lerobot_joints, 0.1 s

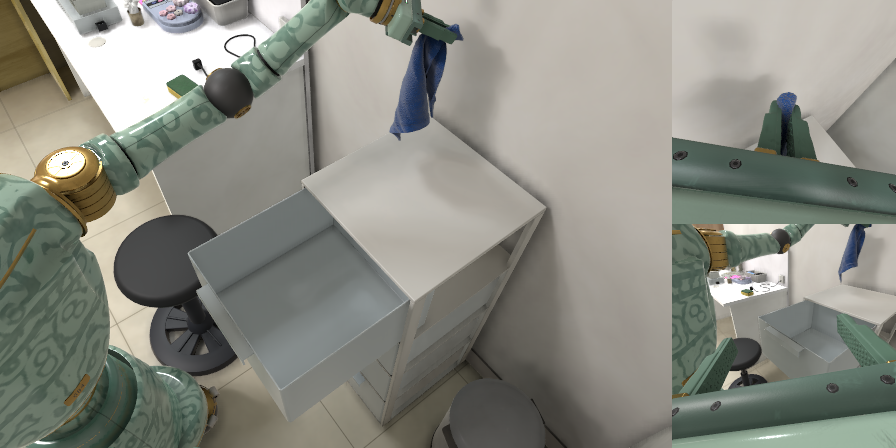R joints 60 34 -35 102 -74 87 -96, 449 -51 1057, -34 94 -8, 91 35 22, 110. L joints 98 70 -27 44 -138 74 -41, 563 784 1193, 85 33 -40, 36 -93 0, 7. Torso joints 234. Camera 716 -85 1738, -24 55 -80, 91 41 0
{"right_j1.pos": 59.6, "right_j2.pos": 33.7, "right_j3.pos": -34.8, "right_j4.pos": 102.2, "right_j5.pos": -74.0, "right_j6.pos": 87.2, "right_j7.pos": -95.6, "right_grip.pos": 100, "left_j1.pos": 98.3, "left_j2.pos": 70.1, "left_j3.pos": -27.1, "left_j4.pos": 44.4, "left_j5.pos": -137.9, "left_j6.pos": 74.0, "left_j7.pos": -41.2, "left_grip.pos": 7, "t1.pos": 234.1}

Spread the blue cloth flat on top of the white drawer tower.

{"right_j1.pos": 59.5, "right_j2.pos": 33.7, "right_j3.pos": -34.8, "right_j4.pos": 102.2, "right_j5.pos": -74.0, "right_j6.pos": 87.2, "right_j7.pos": -95.5, "right_grip.pos": 100, "left_j1.pos": 98.3, "left_j2.pos": 70.1, "left_j3.pos": -27.1, "left_j4.pos": 44.4, "left_j5.pos": -137.9, "left_j6.pos": 74.0, "left_j7.pos": -41.2, "left_grip.pos": 7, "t1.pos": 234.1}
